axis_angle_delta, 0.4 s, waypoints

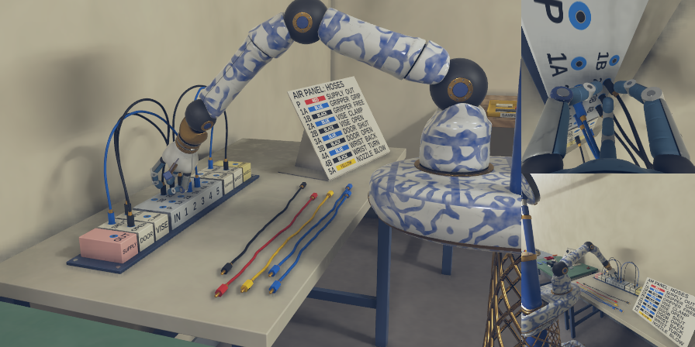R 755 -71 85, 53 -30 -79, 72 -33 61, 21, tips 0 -18 146, 16 9 146, -16 9 146. Base. Camera 111 1279 530, 27 -92 -27, -96 -27 -3

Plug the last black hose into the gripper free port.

position: -9.0 3.5 2.3; rotation: -0.60 0.58 0.55 3.8; gripper: 2.4; thumb: 0.0 -0.1 0.0; index: 0.2 0.1 0.1; middle: -0.1 0.1 0.0
base: 0.0 0.0 0.0
